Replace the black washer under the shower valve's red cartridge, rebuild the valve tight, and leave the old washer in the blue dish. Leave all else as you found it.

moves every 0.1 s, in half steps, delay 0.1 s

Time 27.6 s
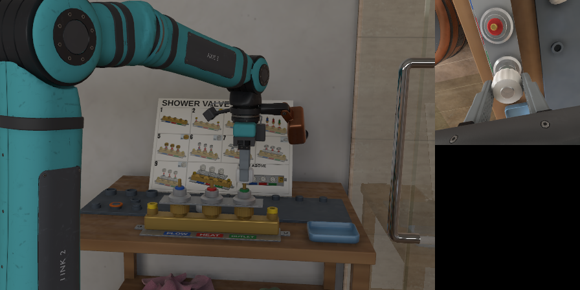C511 R515572533500600500511500599040

R435490562
R417512583
R406528595
R404536599
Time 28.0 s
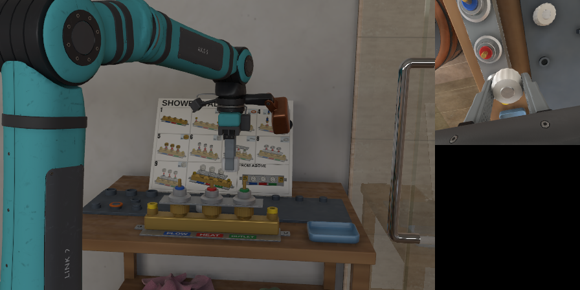C511 R506569543501600500511500599040

R401542598
R403546597
R403548597
R406554595
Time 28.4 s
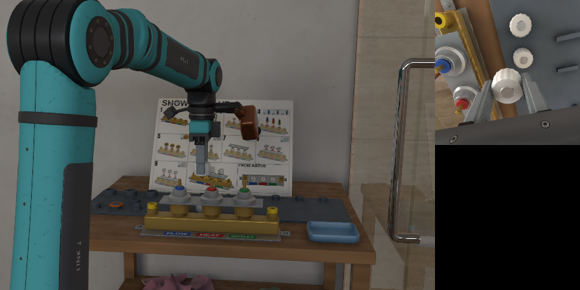C511 R488577561501600500511500599040

R408562594
R419570582
R435576565
R456572542
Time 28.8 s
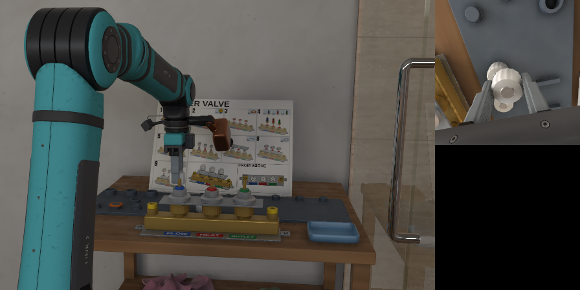C511 R472588578501600500511500599040

R474562523
R488544507
R496530500
R499514498
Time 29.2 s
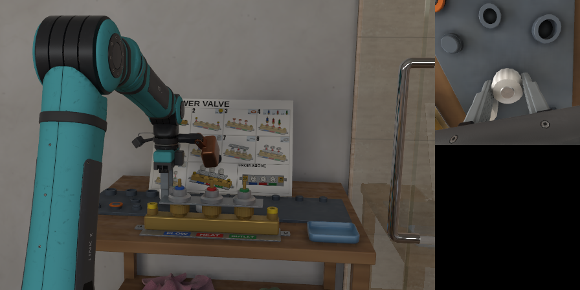C511 R466600584500600500511500599040

hold
hold
R499498498500500500529
hold
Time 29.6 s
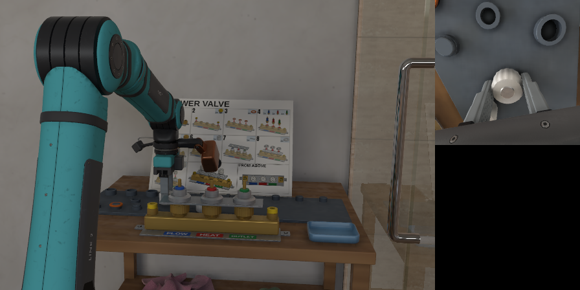C511 R466602584500600500511500599040

hold
hold
hold
R499492498
R499486498
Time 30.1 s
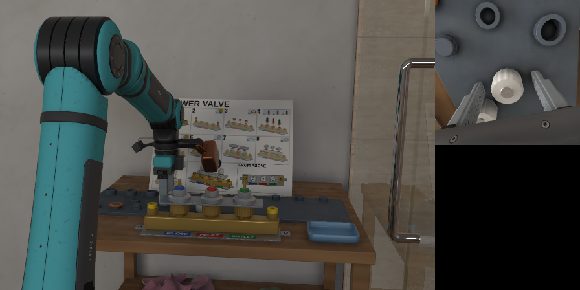C511 R466602584500600500511500599069

R499470498
R499452498
R506434487
R519422467
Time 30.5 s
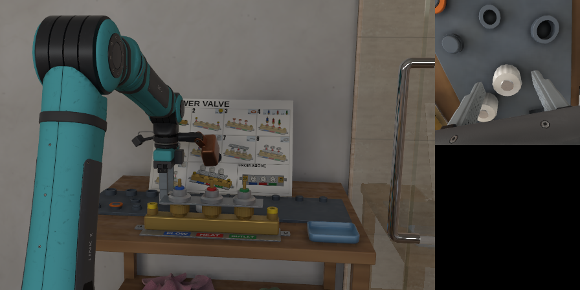C511 R466596584500600500511500599069

R536416437
R554414409
R565420390
R571426380
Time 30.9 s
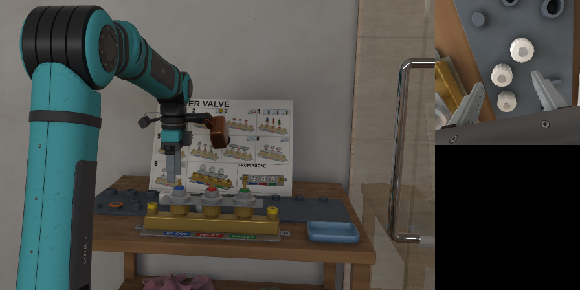C511 R474582572500600501511499599069

R573438376
R575446375
R572470381
R565494393
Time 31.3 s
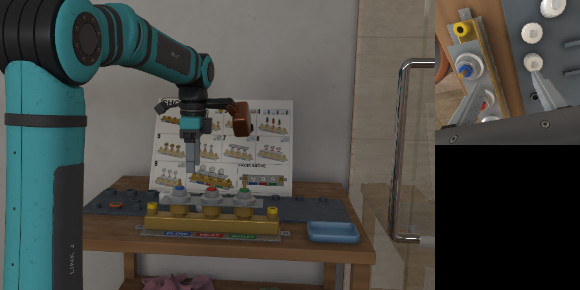C511 R487571551500600501511499599069

R552528413
R536558437
R521572463
R508570483
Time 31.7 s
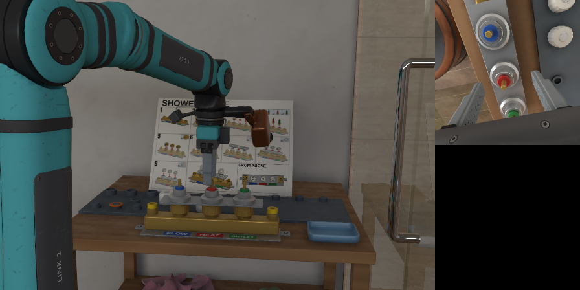C511 R496577536500600501511499599069

R503554493
R499536498
R499518498
R499506498
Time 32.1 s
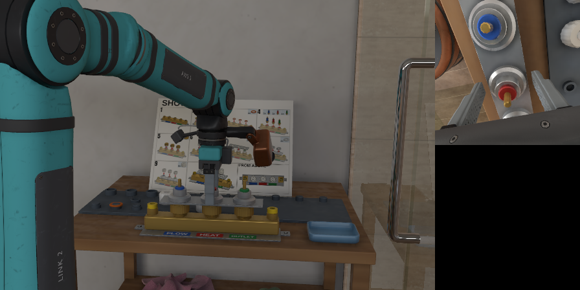C511 R497587535500600500511500599069

hold
hold
hold
R499498498500500500475
hold
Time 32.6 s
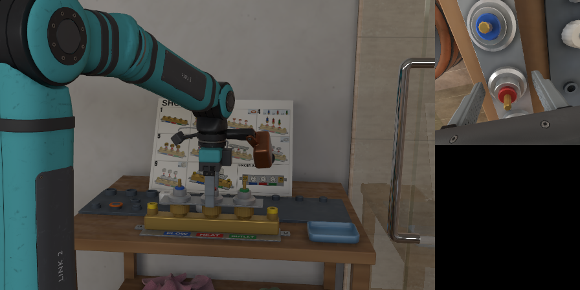C511 R497587535500600500511500599069

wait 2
R499496498
R499492498
R499488498
R498482497
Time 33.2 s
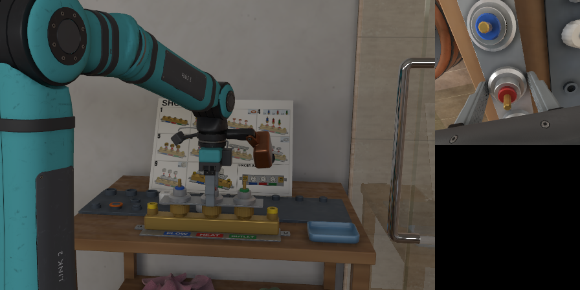C511 R497587535500600500511500599057

R498476497
R499472498
R497470499
R499472498
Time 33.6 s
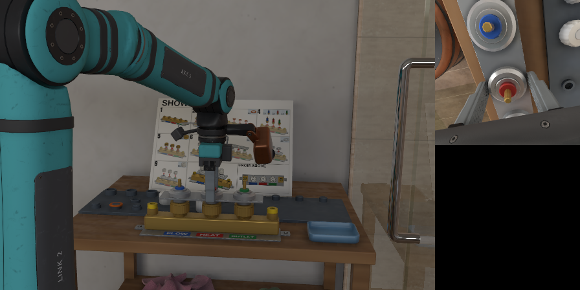C511 R497584535500600500511500599057

R498472497
R499474498
R499472498
R499462498
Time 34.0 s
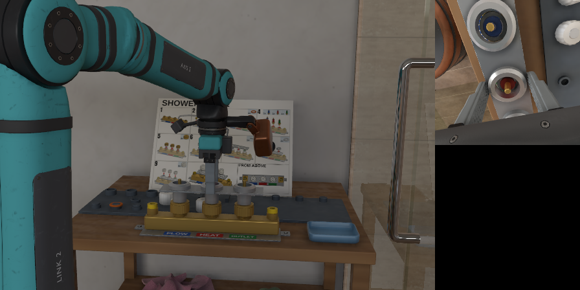C511 R497580535500600500511500599057

R500450500
R510444508500502500500
R523452518
R541472531500504500500
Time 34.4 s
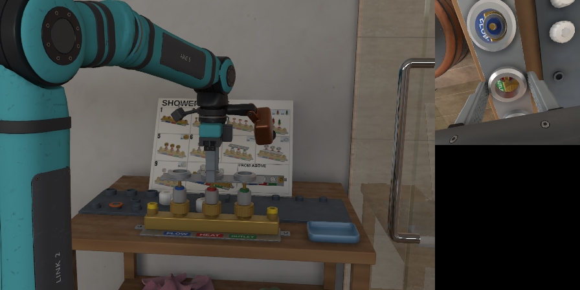C511 R497572535500600500511500599057

R552494541500506500500
R559512548500510500500
R560524550500510500500
R559532548500510500500
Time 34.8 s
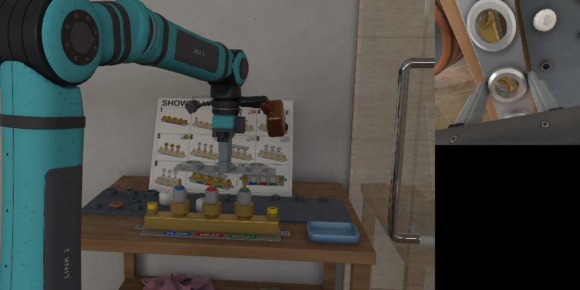C511 R506570543500600500514500599057

R558534546502510499500
R557536545502512499500
R557538545502512499500
R557540545500512500500
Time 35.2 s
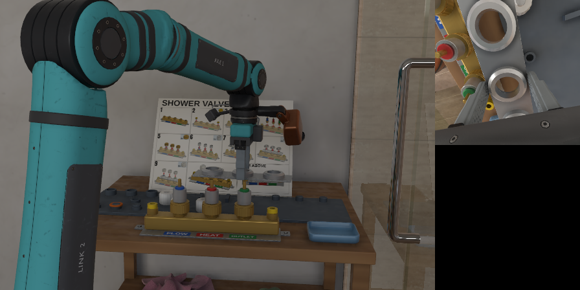C511 R517577552500600500521500598057

R557540545499510498500
R557538545499510498500
R556540543502510499500
R554542544502512499500
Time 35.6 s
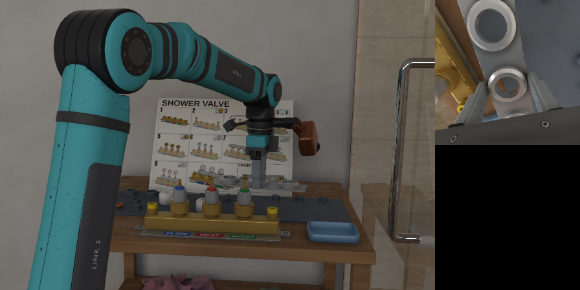C511 R527585560500600499528501596057

R554544544502510499500
R554544544500510500500
R552546541500506500500
R542544533500506500500
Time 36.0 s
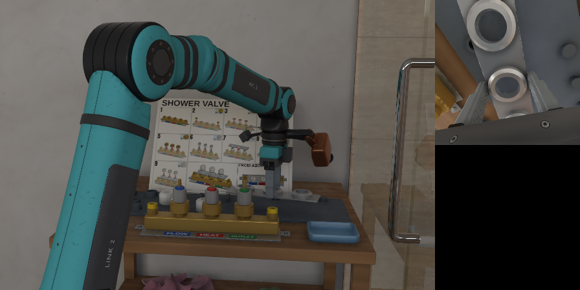C511 R537593569500600500534500594057

R528540522
R515530512
R505520504
hold
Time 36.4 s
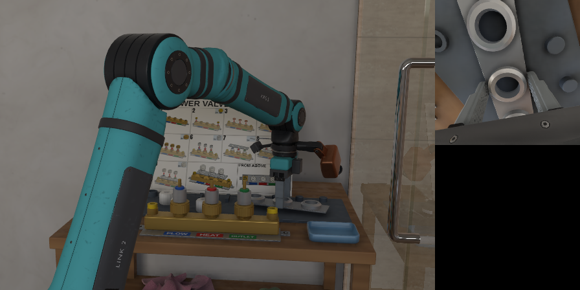C511 R543601574500600500536500593057

hold
hold
R499496498500500500511
hold
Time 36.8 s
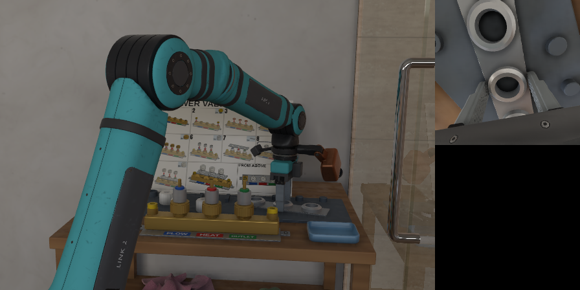C511 R544603574500600500536500593057

hold
R499494498
R498488497
R498474497
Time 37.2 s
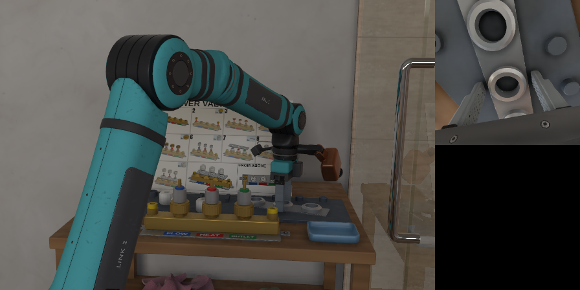C511 R544603574500600500536500593068

R498460497
R484440486500504500500
R466426472500512500500
R442416454502526499500
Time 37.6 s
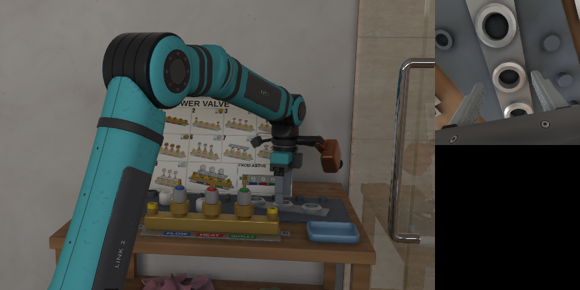C511 R542596573500600500538500593068

R427418440502540499500
R419426431500550500500
R415432428498554501500
R413436430498556501500
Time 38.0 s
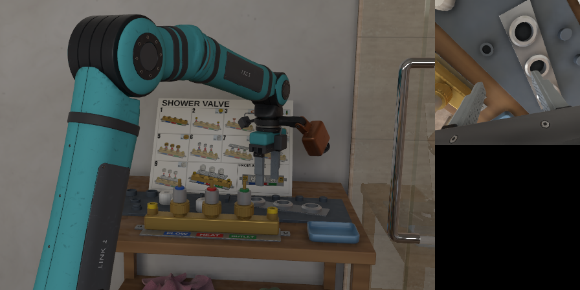C511 R530582562500600500559499580068

R410438429498556501500
R411440426500556500500
R408446426500556500500
R410464424500554500500
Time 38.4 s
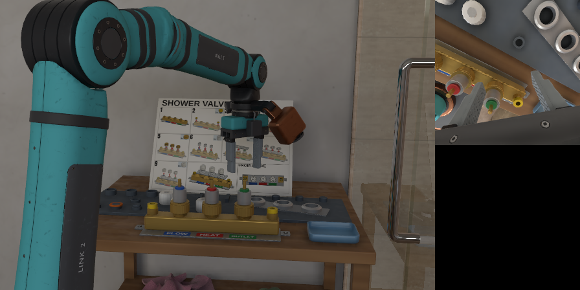C511 R514571550501600500584499555068

R415484428498550501500
R428516442498540501500
R445548454499530503500
R466578472499518503500
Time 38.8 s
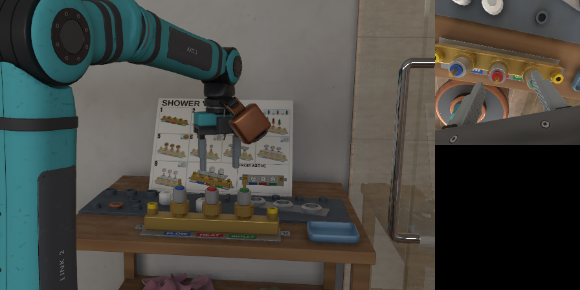C511 R500570538501600500596499528068

R480596484500510500500
R491592494500504500500
R498574497
R501550497
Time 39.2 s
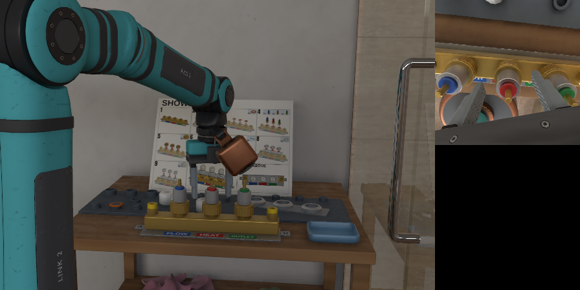C511 R497586535500600500598500522068

R501530497
R499516498
hold
hold
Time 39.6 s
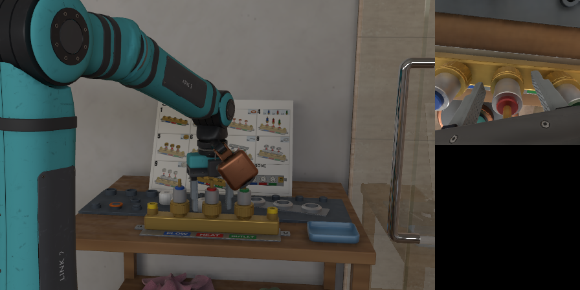C511 R497592535500600500598500522068

hold
R498498497500500500463
hold
hold
R499496498
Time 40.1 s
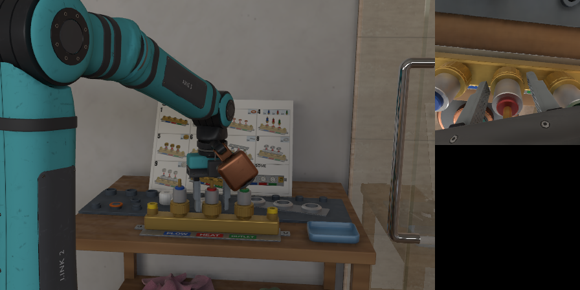C511 R497592535500600500598500522045

R497496499500492500500
R497496499500462500500
R497496499500428500500
R499496498500396500500
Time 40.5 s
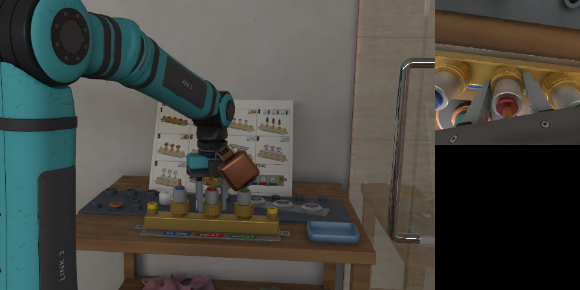C511 R497592535500600500596500528044

R499496498500380500500
R499496498500372500500
R497496499500370500500
R497496499500370500500
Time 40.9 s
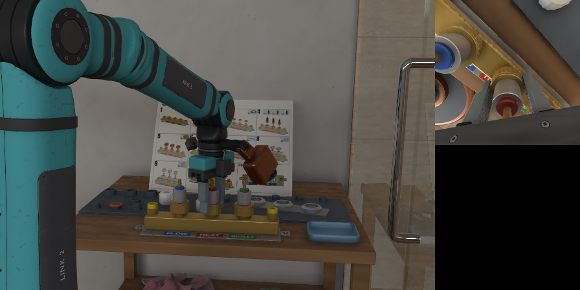C511 R497592535500600500556500583044

R497496499501370502500
R499496498501370502500
R499496498501368502500
R499496498503368501500
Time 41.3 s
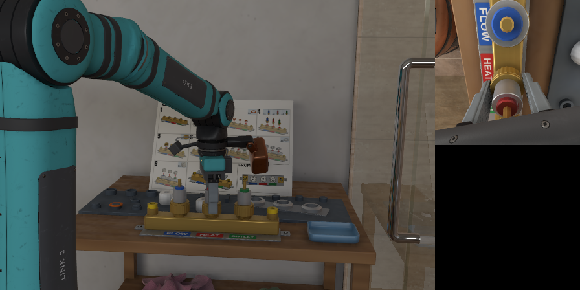C511 R497592535500600499478501598044

R499496498503370501500
R497496499501370502500
R497496499501370502500
R497496499501370502500
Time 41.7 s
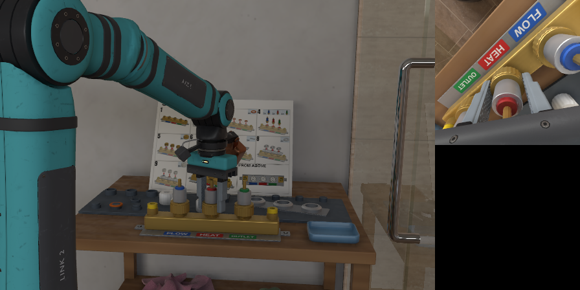C511 R497592535501600500414501550044

R499496498501370502500
R498496497501370502500
R498496497499368503500
R498496497499368503500
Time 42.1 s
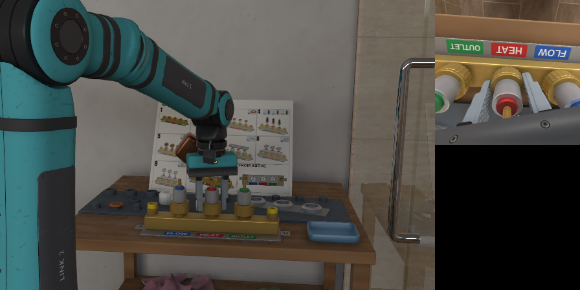C511 R497592535501600500404501472044

R498496497498368501500
R498496497498370501500
R498496497498370501500
R498496497498370501500
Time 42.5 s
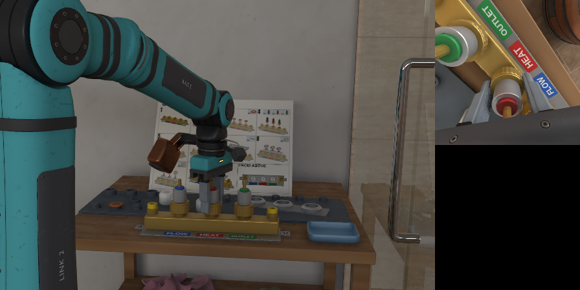C511 R497592535500600500455501410044

R499496498498370501500
R499496498500376500500
R499496498500414500500
hold
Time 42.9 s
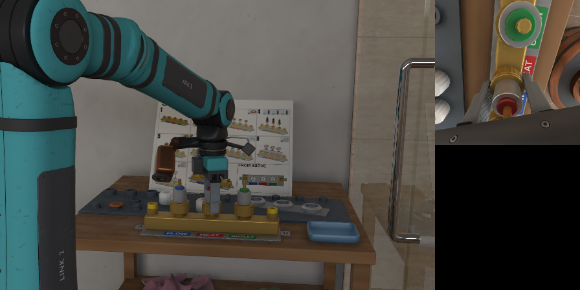C511 R497592535500600500534500406044

R499496498500490500500
hold
hold
R499496498500500500513
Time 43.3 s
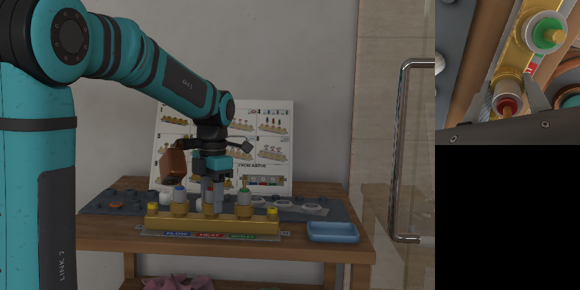C511 R497592535500600500550500414044

hold
hold
hold
R498498497500506500500
R498498497500534500500
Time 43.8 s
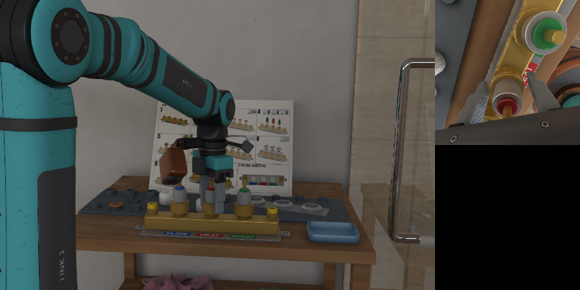C511 R497592535500600500550500414057

R498498497500566500500
R499498498500600500500
R499498498500618500500
R499498498500628500500
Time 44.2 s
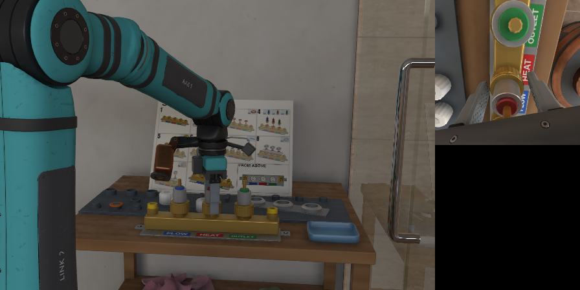C511 R497592535500600500509500400057

R499496498500630500500
R499496498500630500500
R499498498500630500500
R499498498500630500500
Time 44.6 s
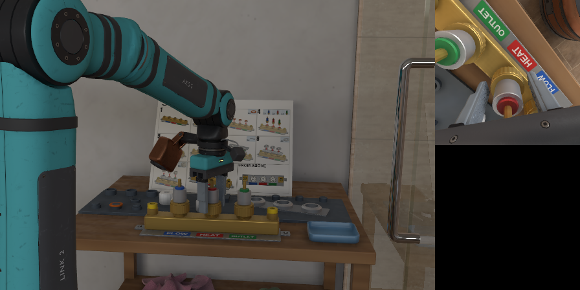C511 R497592535499600500434499425057

R497498499500632500500
R497496499501632497500
R498498497501630497500
R498498497501630497500
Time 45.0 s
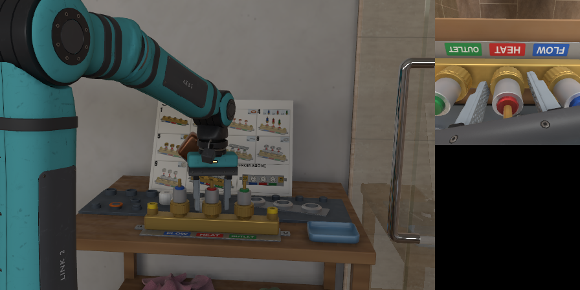C511 R497592535500600500400500497057

R498498497500630500500
R499496498500630500500
R499496498500630500500
R499496498499630498500
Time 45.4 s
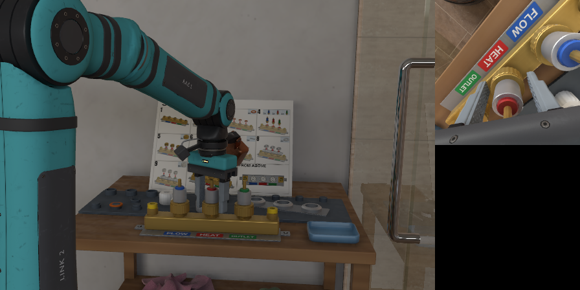C511 R497592535500600500429500571057

R499498498499630498500
R499498498499630498500
R499498498500630500500
R497498499500632500500
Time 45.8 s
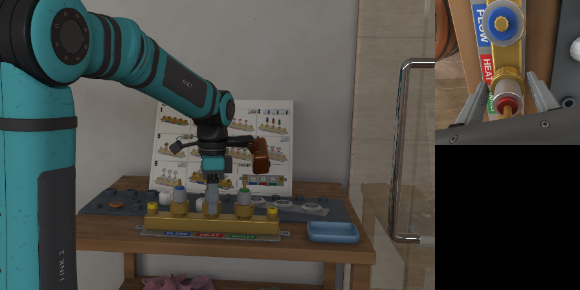C511 R497592535500600500503500600057

R497498499500632500500
R499498498499630498500
R499496498499630498500
R499496498499626498500
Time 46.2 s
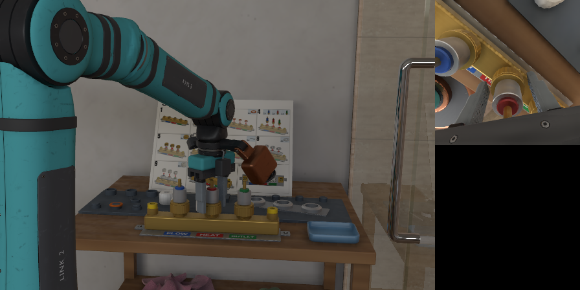C511 R497592535500600500575500566057

R499498498500590500500
R499498498
hold
hold
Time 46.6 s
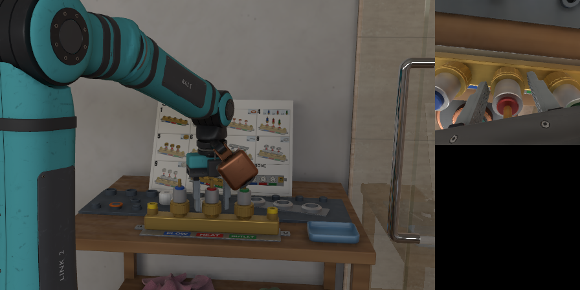C511 R497592535500600500598500522057

R498498497500500500500
hold
hold
R499496498500500500475
hold
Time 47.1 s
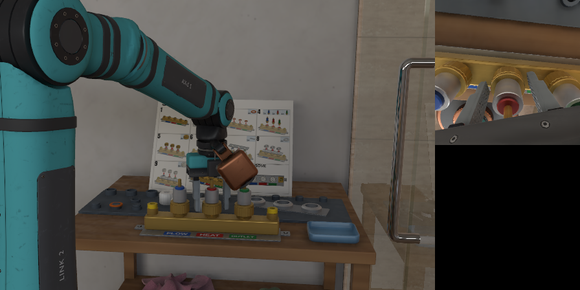C511 R497592535500600500598500522057

hold
hold
R499498498500496500500
R499498498500470500500
R499496498500436500500
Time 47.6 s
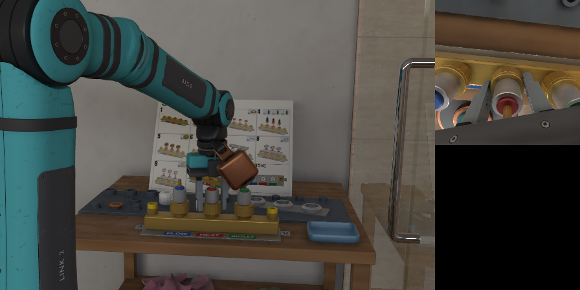C511 R497592535500600500597500523045

R497496499500402500500
R497496499500384500500
R497496499500374500500
R497496499500370500500
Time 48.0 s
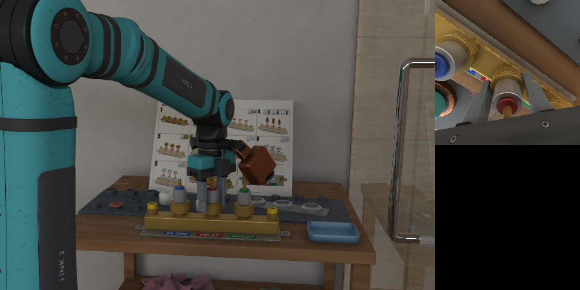C511 R497592535500600500567500574045

R497496499500368500500
R497496499500370500500
R496496498500370500500
R498496497500370500500
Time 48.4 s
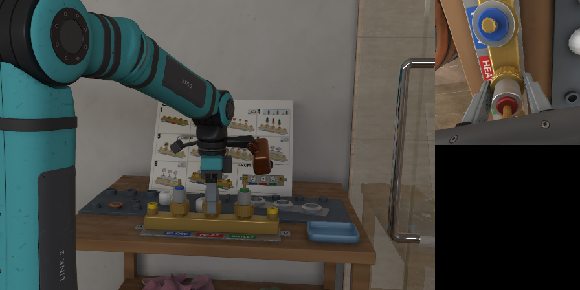C511 R497592535500600500492500600045

R498496497500368500500
R498496497500368500500
R496496498500370500500
R496496498500370500500
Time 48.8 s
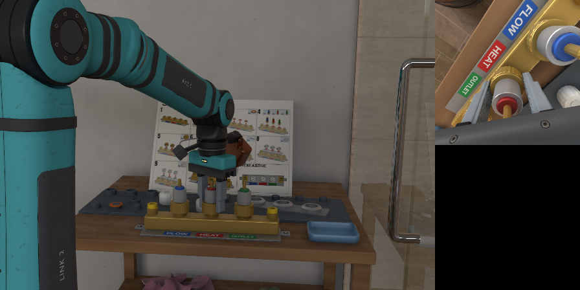C511 R497592535500600500421500562045

R498496497500370500500
R498496497498370501500
R498496497498370501500
R498496497498370501500
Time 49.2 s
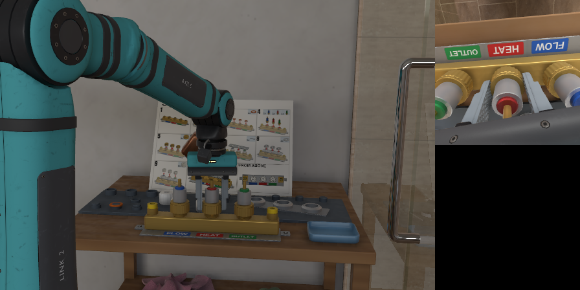C511 R497592535500600500401500486045

R498496497500368500500
R498496497500368500500
R498496497500368500500
R498496497500370500500
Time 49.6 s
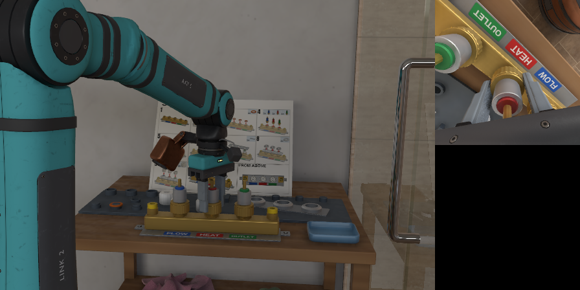C511 R497592535500600500443500418045

R499496498500370500500
R499496498500370500500
R499496498500372500500
R499496498500406500500
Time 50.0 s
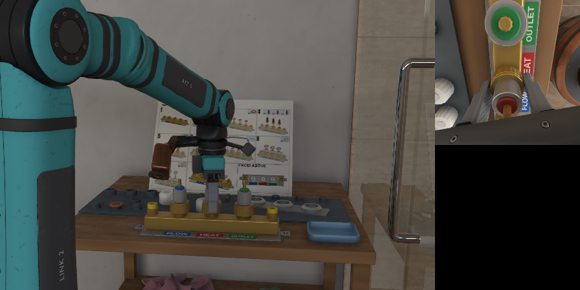C511 R497592535500600500521500402045

R499498498500450500500
hold
hold
hold
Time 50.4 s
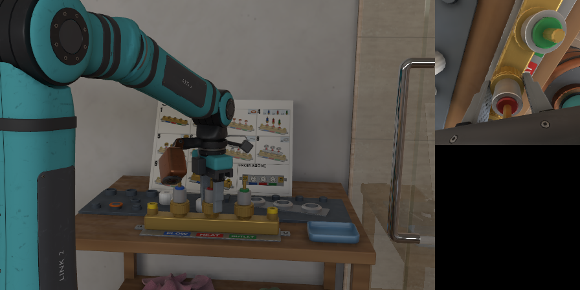C511 R497592535500600500550500414045

R499498498500500500512
hold
hold
hold
R499496498500512500500
